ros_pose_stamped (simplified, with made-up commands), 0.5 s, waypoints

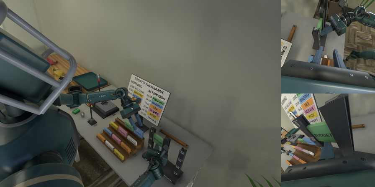R 564 38 141, 57 75 -34, 72 -65 -22, 0. L 489 140 245, 20 -62 -76, -95 -30 -1, 34. Base. Camera 135 -445 897, 44 72 -54, 87 -48 6
right_pose: {position: {x: 0.5642, y: 0.0379, z: 0.1415}, orientation: {x: -0.772, y: -0.274, z: -0.480, w: 0.315}}
right_gripper: {position: 0.0000}
left_pose: {position: {x: 0.4890, y: 0.1396, z: 0.2446}, orientation: {x: 0.755, y: -0.556, z: 0.282, w: 0.204}}
left_gripper: {position: 0.0337}
base: {forward: 0.0000, left: 0.0000, turn_left: 0.000}

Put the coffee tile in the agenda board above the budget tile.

right_pose: {position: {x: 0.5643, y: 0.0376, z: 0.1381}, orientation: {x: -0.773, y: -0.273, z: -0.481, w: 0.311}}
right_gripper: {position: 0.0009}
left_pose: {position: {x: 0.4394, y: 0.1783, z: 0.1340}, orientation: {x: 0.767, y: -0.565, z: 0.247, w: 0.177}}
base: {forward: -0.0001, left: -0.0002, turn_left: 0.000}
